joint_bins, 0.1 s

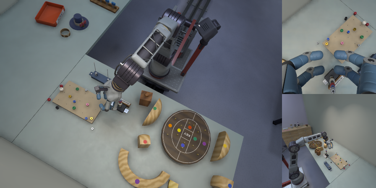R joints 5 12 75 -18 71 131, 878 -124 975, 34 -33 -88, -68 -73 1, 21, tips 18 -19 130, 18 18 130, -18 18 130, -18 -18 130. Torso joints 53. Base. Camera 1119 85 1781, -41 -8 -91, -45 89 12

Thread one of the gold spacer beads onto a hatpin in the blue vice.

128 129 128 127 127 130 42 128 128 128 128 128 128 128 128 128 128 128 128 128 128 128 128
